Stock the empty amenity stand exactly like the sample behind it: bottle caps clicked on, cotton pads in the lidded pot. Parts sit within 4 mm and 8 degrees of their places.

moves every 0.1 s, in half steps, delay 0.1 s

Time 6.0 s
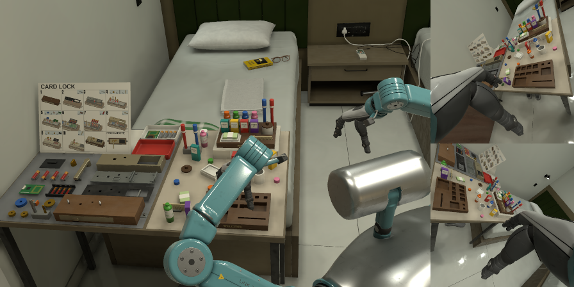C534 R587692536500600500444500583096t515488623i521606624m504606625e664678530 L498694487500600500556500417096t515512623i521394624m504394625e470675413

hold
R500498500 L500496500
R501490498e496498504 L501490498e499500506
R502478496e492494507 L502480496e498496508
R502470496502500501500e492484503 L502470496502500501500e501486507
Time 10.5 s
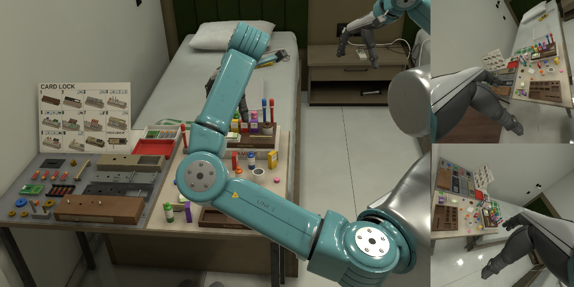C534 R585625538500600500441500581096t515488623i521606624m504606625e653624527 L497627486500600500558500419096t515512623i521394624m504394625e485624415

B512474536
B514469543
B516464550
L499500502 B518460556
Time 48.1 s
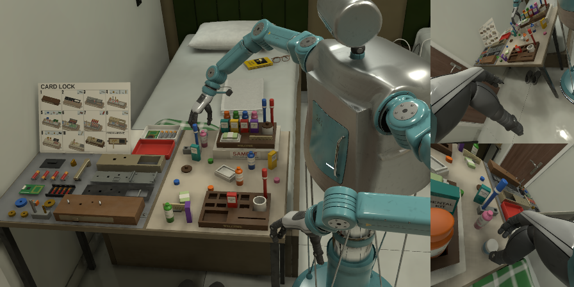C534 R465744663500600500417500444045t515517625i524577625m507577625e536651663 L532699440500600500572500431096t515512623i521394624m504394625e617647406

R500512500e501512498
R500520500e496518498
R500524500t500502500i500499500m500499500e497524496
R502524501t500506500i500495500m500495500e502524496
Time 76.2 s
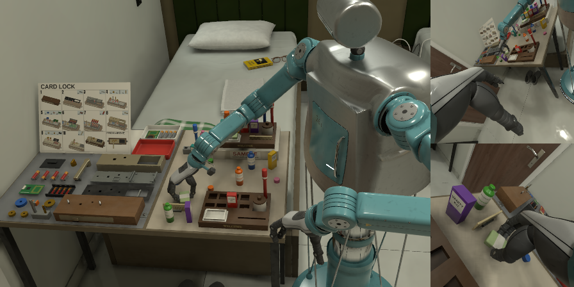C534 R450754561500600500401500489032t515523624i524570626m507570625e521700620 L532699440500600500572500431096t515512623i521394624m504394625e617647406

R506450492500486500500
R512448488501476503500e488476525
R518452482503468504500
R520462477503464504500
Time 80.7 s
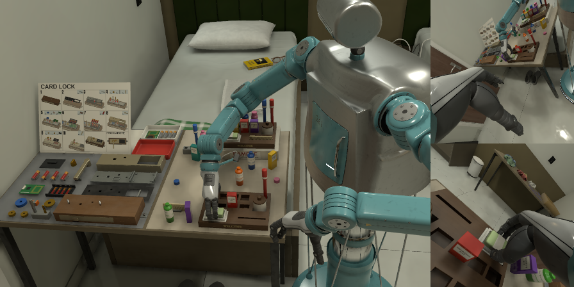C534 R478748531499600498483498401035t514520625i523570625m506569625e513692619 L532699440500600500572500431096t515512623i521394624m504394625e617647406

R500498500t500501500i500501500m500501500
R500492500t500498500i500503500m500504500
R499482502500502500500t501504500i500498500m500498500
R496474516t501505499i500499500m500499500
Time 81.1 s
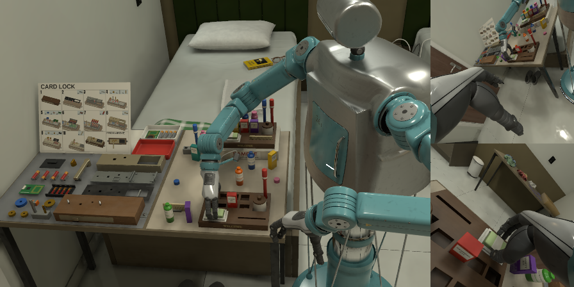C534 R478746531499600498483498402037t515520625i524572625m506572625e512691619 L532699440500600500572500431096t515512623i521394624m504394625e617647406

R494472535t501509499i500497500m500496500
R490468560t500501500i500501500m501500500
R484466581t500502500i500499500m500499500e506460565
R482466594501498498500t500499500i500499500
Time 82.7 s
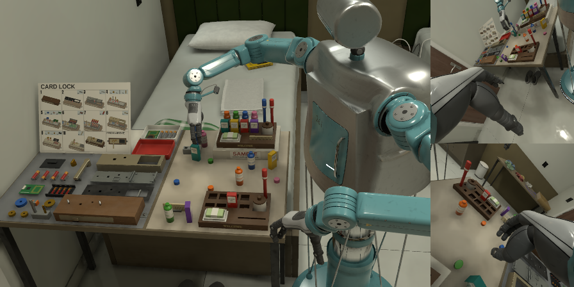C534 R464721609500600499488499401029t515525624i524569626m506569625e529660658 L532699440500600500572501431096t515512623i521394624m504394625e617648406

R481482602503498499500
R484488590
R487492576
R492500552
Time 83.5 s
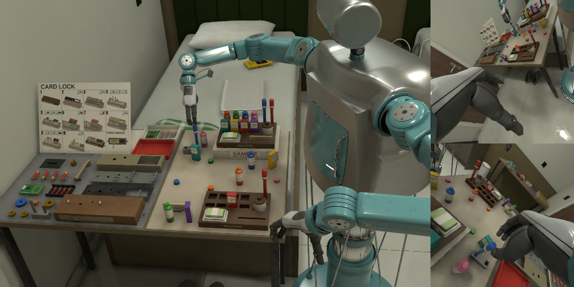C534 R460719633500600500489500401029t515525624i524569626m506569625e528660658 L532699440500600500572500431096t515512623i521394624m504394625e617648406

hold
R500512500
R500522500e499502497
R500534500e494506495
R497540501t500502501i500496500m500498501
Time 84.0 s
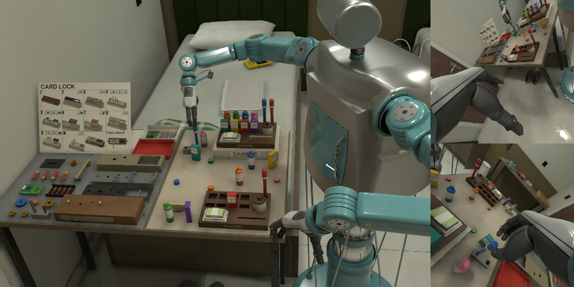C534 R460722633500600500489500401029t515525624i524569626m506569625e528661657 L532699440500600500572500431096t515512623i521394624m504394625e617647406

R498538499t500504501i500494500m500496501
R500528500t500505500i500494500m500495500
R500514500t500506500i500494500m500494500
Rt500505500i500494500m500494500
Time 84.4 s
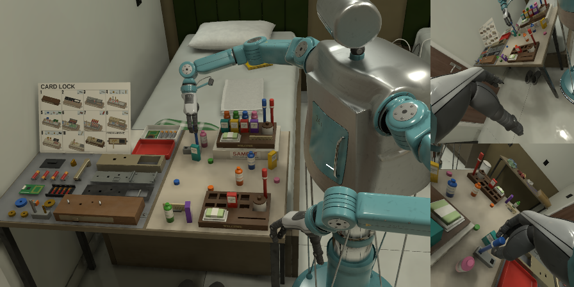C534 R460729633500600500489500401020t515529625i524563626m506565626e527663656 L532699440500600500572500431096t515512623i521394624m504394625e617647406

Rt500504500i500494500m500494500
R500500500m500494500
Rt500500499i500499499m500494499
Rt500503499i500497499m500499499
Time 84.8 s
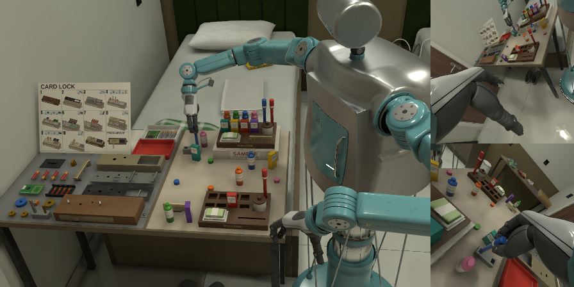C534 R460729633500600500489500401012t515531625i524559626m506558626e527663656 L532699440500600500572500431096t515512623i521394624m504394625e617647406

R500500500t500508498i499495499m500499499
R500490500i499496499
R500476500t501507499
R501452498t501506499m500498499
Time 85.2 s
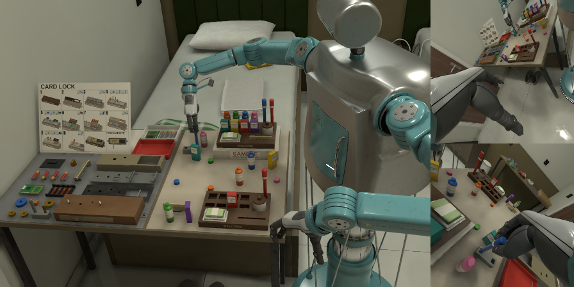C534 R460727633500600500489500401011t515532625i524558626m506558626e527662656 L532699440500600500572500431096t515512623i521394624m504394625e617647406

R503432495
R511420483498498499500
R522418469496498498500
R537428447495496497500
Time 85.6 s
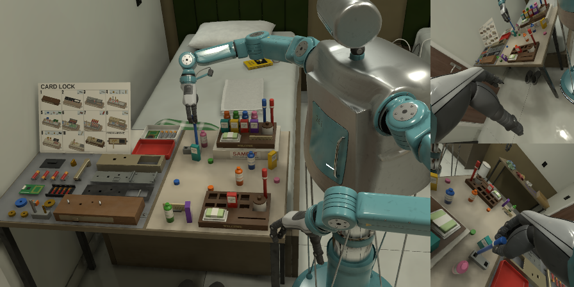C534 R461713630500600500490500401011t515532625i524558626m507558626e530655660 L532699440500600500572500431096t515512623i521394624m504394625e617647406

R547444427493494496500t501507498m500497499
R555464416493494496500i500495499
R559478409491494496500
R561490408491494496500
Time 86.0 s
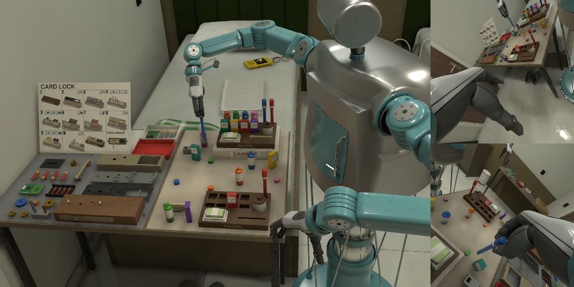C534 R472702615502600496494496400011t515532625i524558626m507558626e536647664 L532699440500600500572500431096t515512623i521394624m504394625e617647406

R561500408491494496500
R560508407491494496500
R560514407491494496500
R560518407491494496500
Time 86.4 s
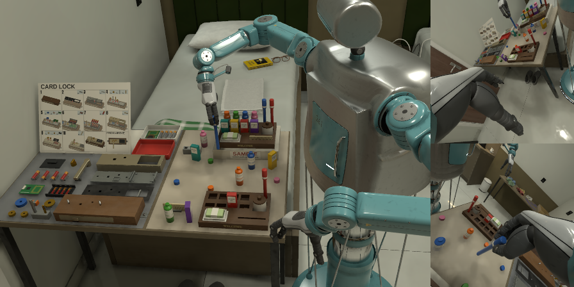C534 R486703592506599490498490400011t515532625i525558626m507558626e536647664 L532699440500600500572500431096t515512623i521394624m504394625e617647406

R559522409491492496500
R559528409491492496500
R558534410493494496500
R556538414494494495500e471550477
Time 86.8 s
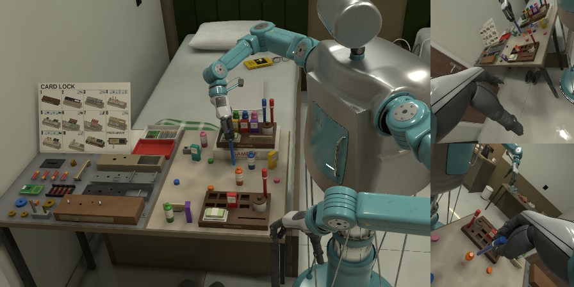C534 R498708575509599486503486401011t515532625i525558626m507558626e532656661 L532699440500600500572500431096t515512623i521394624m504394625e617647406

R553542419493496496500t502507498e474556471
R544544430495496497500e478556471
R536546446
R520536468
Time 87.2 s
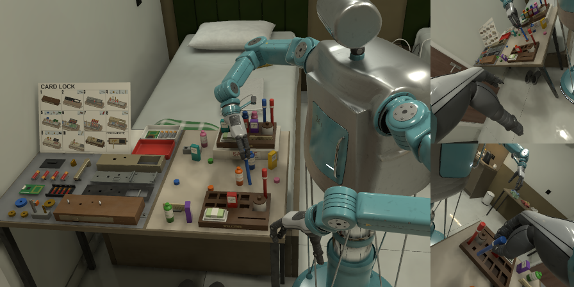C534 R508717559513598483505482402011t516532624i525558626m507558626e527668655 L532699440500600500572500431096t515512623i521394624m504394625e617647406

R512528486
R504514496
hold
R500500500
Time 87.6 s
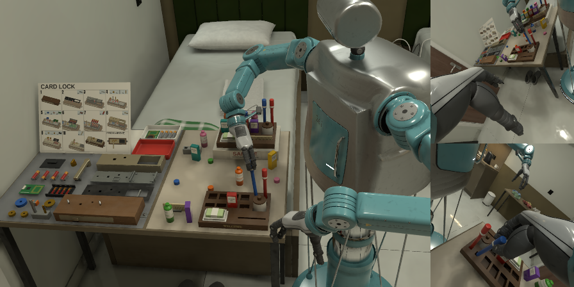C534 R510722556513598483505482402011t516532624i525558626m507557626e526670653 L532699440500600500572500431096t515512623i521394624m504394625e617647406

hold
hold
R497504501497500496500
R495508502493500492500
R497510501
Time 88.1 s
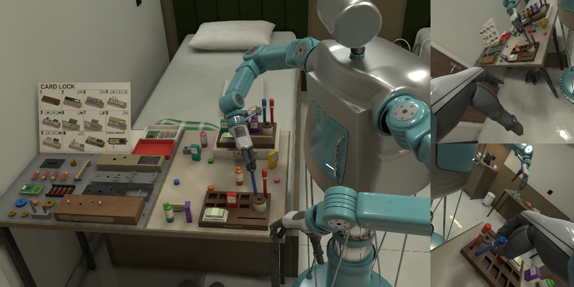C534 R510723556515597480505479402011t516532624i525558626m507557626e527671653 L532699440500600500572500431096t515512623i521394624m504394625e617647406

R499508502
R499504502
R496502503
hold
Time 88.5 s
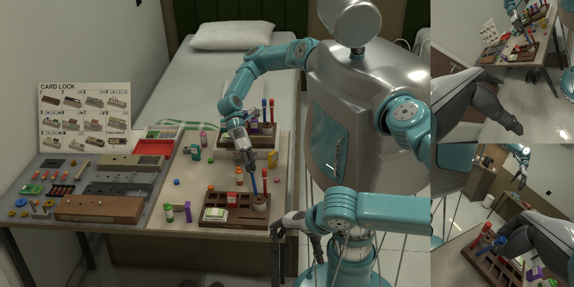C534 R510724556516597479505478402011t516532624i525558626m507557626e527671653 L532699440500600500572500431096t515512623i521394624m504394625e617647406

R499502502t502507499i498495498
R503502499504500502500
R506504492508500506500
R512506484513500509500
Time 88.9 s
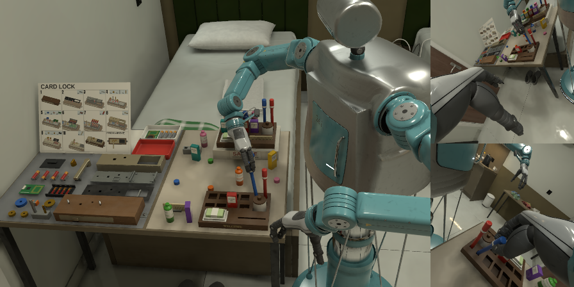C534 R510724556514597482505481402011t516532625i524558626m507557626e527672653 L532699440500600500572500431096t515512623i521394624m504394625e617647406

R516510477516498512500
R518510473520500514500
R517510475520500514500
R510504485
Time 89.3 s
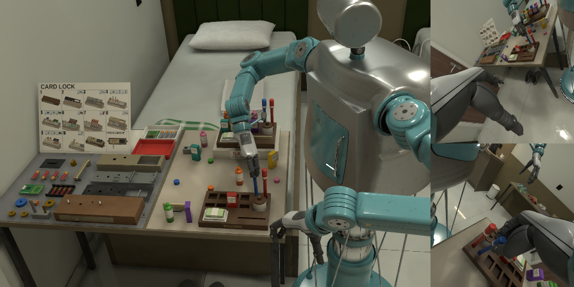C534 R513727551505600496507495400011t517532625i524558626m507557626e523677647 L532699440500600500572500431096t515512623i521394624m504394625e617647406

R504500496503500504500
R500500500
hold
R501500498500500500500t500505498i499496498m500499499
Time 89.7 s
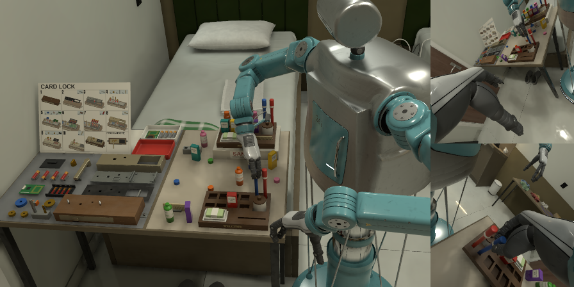C534 R514727551503600497507497400011t517532625i524558626m507557626e522678646 L532699440500600500572500431096t515512623i521394624m504394625e617647406

Rt500502500i500499500
R500500500t500499500i500501500m500501500
R500500500500498500500t500499500i500501500m500501500
Rt500498500i500502500m500502500
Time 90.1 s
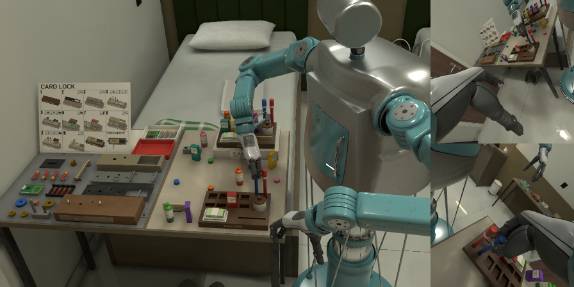C534 R514727550503600497507497400013t516530625i524559626m507558625e522678646 L532699440500600500572500431096t515512623i521394624m504394625e617647406

Rt500497500i500502500m500503500
Rt500495500i500507500m500507500
R499498502m500507500
R499496502t499502499i499502499m500502500
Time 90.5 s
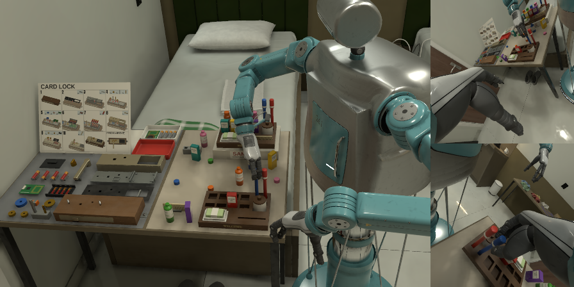C534 R514727551503600497507497400025t516526625i524566626m507565625e522678646 L532699440500600500572500431096t515512623i521394624m504394625e617647406

R500490500500502500500t499500499i499502499m500503500
R500480500
R500466500t500497500i500504500m500504500
R503454504t500498500
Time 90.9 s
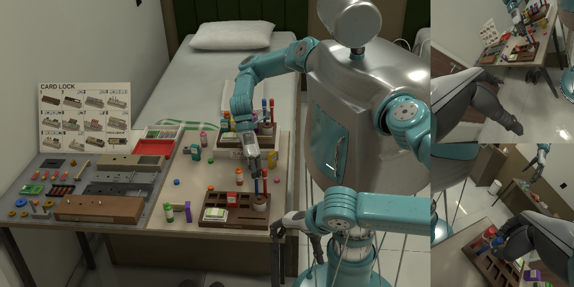C534 R514721551503600497507497400027t515526624i523568625m507568625e521676646 L532699440500600500572500431096t515512623i521394624m504394625e617647406

R506460514500496500500
R512474530500492500500
R517490546500484500500
R523504558502476501500
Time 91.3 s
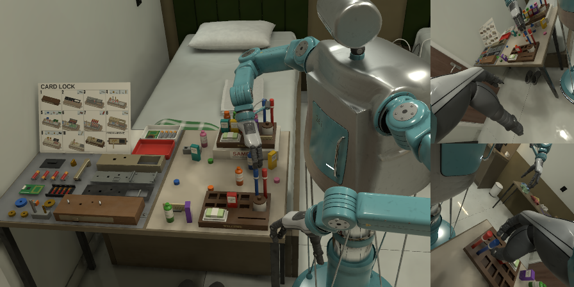C534 R516716557503600497513497401029t515525624i524569625m507569625e523670651 L532699440500600500572500431096t515512623i521394624m504394625e617647406

R527518567502468501500
R529526572502464501500
R528530574502464501500
R528532574502462501500
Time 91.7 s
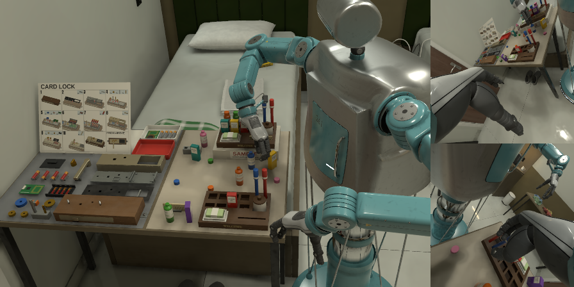C534 R522721572502600499537498407029t515525624i524569625m507569625e531660660 L532699440500600500572501431096t515512623i521394624m504394625e617647406

R529534572502462501500
R529536572501462503500
R528536570501462503500
R525536566502466501500
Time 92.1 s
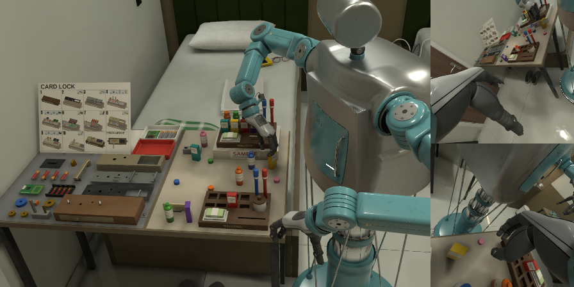C534 R529730589500600500563500423029t515525624i524569625m507569625e536652663 L532699440500600500572500431096t515512623i521394624m504394625e617647406

R522534560500474500500
R519530552500482500500
R514522538
R511514523
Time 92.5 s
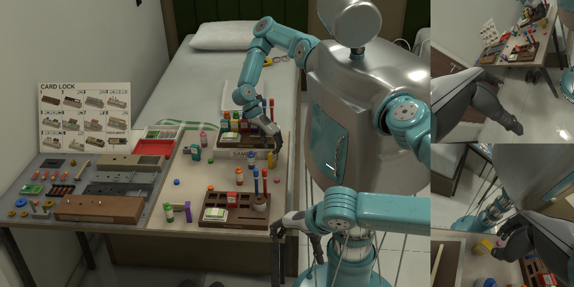C534 R532735598500600500571499430029t515525624i524569625m507569625e539648665 L532699440500600500572500431096t515512623i521394624m504394625e617647406

R505506512
hold
hold
hold
R498508499
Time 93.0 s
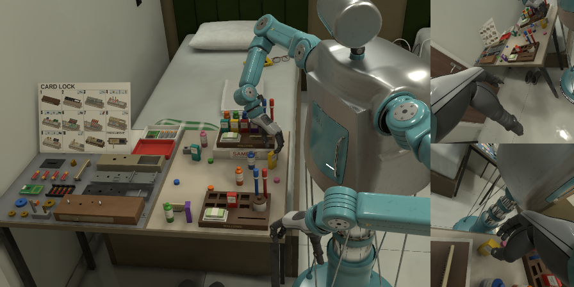C534 R533736599500600500571500430029t515525624i524569625m507569625e539647665 L532699440500600500572500431096t515512623i521394624m504394625e617647406

R498516499
R500526500
R500530500t500503500i500498500m500497500
R500526500t500505500i500495500m500495500
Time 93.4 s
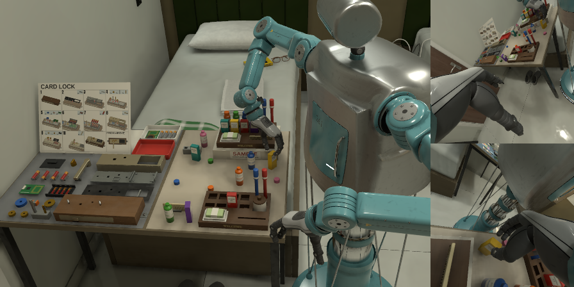C534 R533740599501600500571500430029t515525624i524569625m507569625e538651665 L532699440500600500572500431096t515512623i521394624m504394625e617647406

R500520500t500505500m500495500
R500512500t500504500i500495500m500494500
R500504500t500504500i500495500m500494500
Ri500495500m500494500
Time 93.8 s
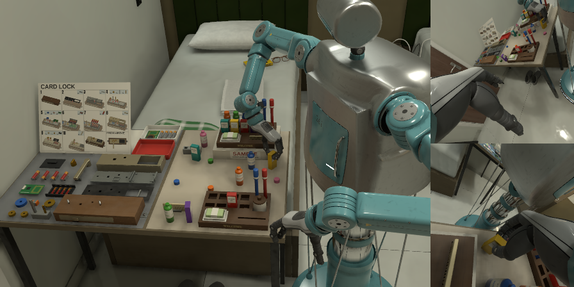C534 R533743599500600500571500430017t515530624i524563625m507562626e538653664 L532699440500600500572500431096t515512623i521394624m504394625e617647406

Rt500499500i500495500m500499500
Rt500503499i500499500m500498499
Rt500506498i500500499
R500498500i500499500m499497499
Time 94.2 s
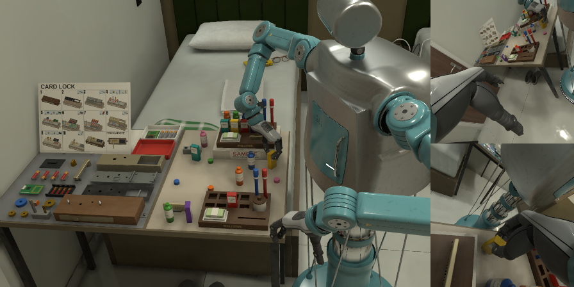C534 R533743599500600500571500430015t515530625i524560626m507560626e538653664 L532699440500600500572500431096t515512623i521394624m504394625e617647406

R500490500t500506499i500498499
R500476500t500505499
R498454499
R493436501
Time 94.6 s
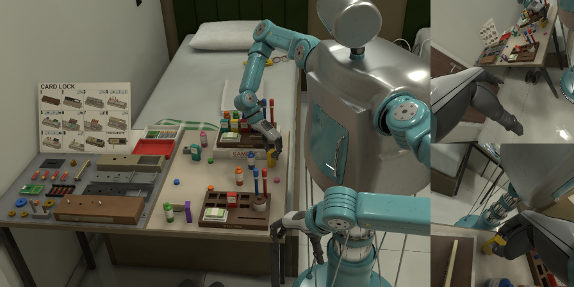C534 R533740599500600500571500430015t515531624i524561625m506560626e539649665 L532699440500600500572500431096t515512623i521394624m504394625e617647406

R478428505500506500500
R456430507499512497500
R429438507498520495500
R410450507499526493500
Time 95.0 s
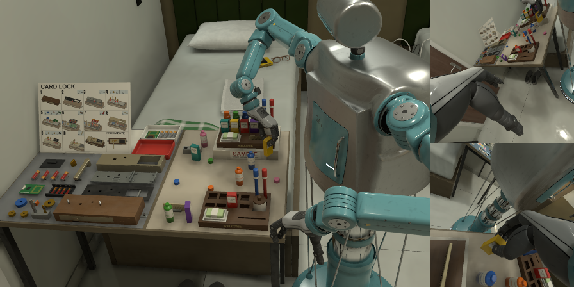C534 R526725600501600500567499425015t515531624i524561625m506560626e541641666 L532699440500600500572500431096t515512623i521394624m504394625e617647406

R396464498499532493500
R390476488497534492500
R392490475497536492500
R396500462498536495500
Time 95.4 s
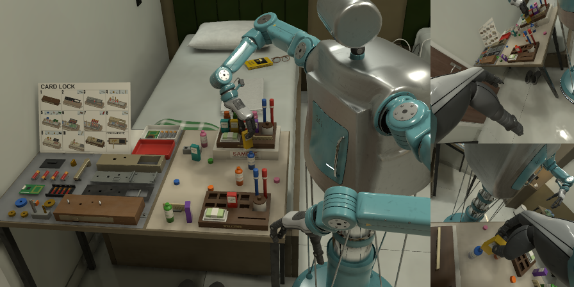C534 R504718599507600497547494412015t515531624i524561625m506560626e535651663 L532699440500600500572500431096t515512623i521394624m504394625e617647406

R405510444498536495500e449566463
R417518430496536494500
R432526417496534496500
R450530408496534496500
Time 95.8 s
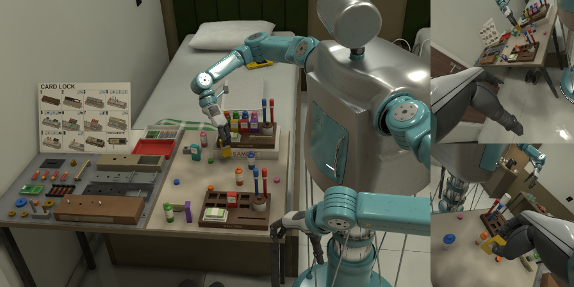C534 R485720586512599493523490403015t515531624i524561625m506560626e524664654 L532699440500600500572500431096t515512623i521394624m504394625e617648406

R467532401496536496500
R480536396495536497500
R493536396495532497500
R502536401496526498500
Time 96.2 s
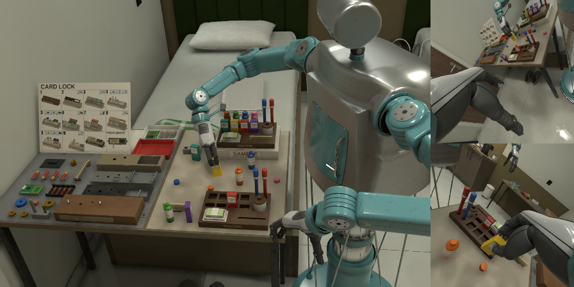C534 R479728563513598486495486401015t515531624i524561625m506560626e518674645 L532699440500600500572500431096t515512623i521394624m504394625e617648406

R510532413496518500500
R514528427497512501500
R513524451
R508518470499502502500
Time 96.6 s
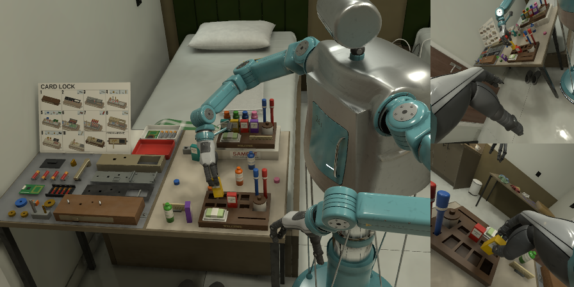C534 R480733548512598483485485402015t515531624i524561625m506560626e516681637 L532699440500600500572500431096t515512623i521394624m504394625e617648406

R504510488
R502504496
hold
hold
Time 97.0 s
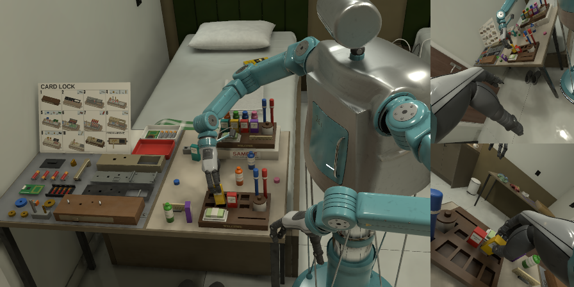C534 R481735546512598483485485402015t515531624i524561625m506560626e516682636 L532699440500600500572500431096t515512623i521394624m504394625e617648406

R504506502496500503500
R505510503493498505500
R504510502
R501508503
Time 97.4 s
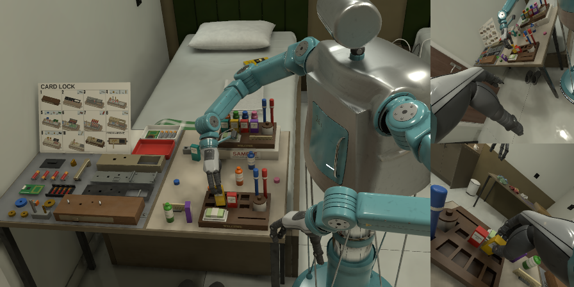C534 R482737546509597480486481403015t515531624i524561625m506560626e517683637 L532699440500600500572500431096t515512623i521394624m504394625e617648406

R499506502
R496502503
R496500504
R496502504
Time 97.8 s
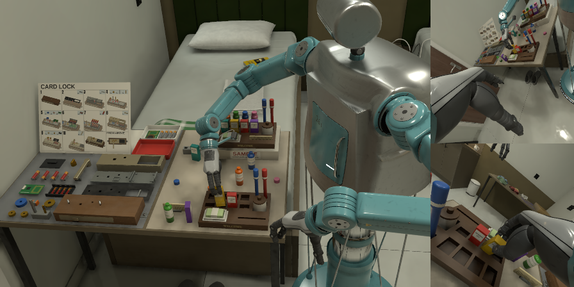C534 R481737546510597480486481403015t515531624i524561625m506560626e517683638 L532699440500600500572500431096t515512623i521394624m504394625e617648406

R499504502504500502500e496492500
R503506495509500504500
R506510487516500508500
R511514483520500510500
